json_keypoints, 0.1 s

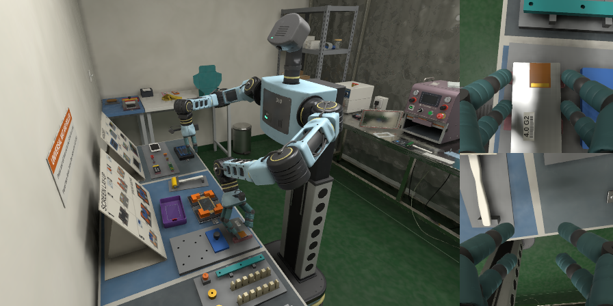R 395 -310 145, -9 2 -100, -15 -99 0, 42, tips 19 -29 131, 19 29 131, -19 29 131, -19 -29 131. L 373 210 55, -2 53 -85, 100 5 0, 48, tips 19 32 131, 19 -32 131, -19 -34 131, -19 34 131. Base. Camera 685 845 708, -36 -82 -45, -92 40 -1
{"right": {"points": [406.2, -311.8, 264.4, 399.5, -279.4, 145.0, 390.2, -340.6, 144.9], "thumb": [18.6, -29.0, 130.7], "index": [18.6, 29.0, 130.8], "middle": [-18.6, 29.2, 131.0], "ring": [-18.6, -29.2, 131.0]}, "left": {"points": [375.6, 146.5, 157.2, 406.4, 211.7, 55.5, 338.7, 208.4, 55.5], "thumb": [18.6, 32.2, 131.0], "index": [18.6, -31.8, 131.3], "middle": [-18.6, -33.9, 131.3], "ring": [-18.6, 34.3, 131.1]}, "base": [0.0, 0.0, 0.000]}

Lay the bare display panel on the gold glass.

{"right": {"points": [406.3, -312.1, 264.3, 399.5, -279.5, 144.9, 390.2, -340.9, 144.8], "thumb": [18.6, -30.0, 130.5], "index": [18.6, 29.1, 130.7], "middle": [-18.6, 29.5, 131.0], "ring": [-18.6, -29.6, 130.9]}, "left": {"points": [398.2, 128.3, 166.3, 409.5, 199.5, 64.7, 345.8, 177.8, 64.6], "thumb": [18.6, 32.1, 131.0], "middle": [-18.6, -31.8, 131.2], "ring": [-18.6, 32.2, 131.0]}, "base": [-0.1, 0.1, 0.000]}
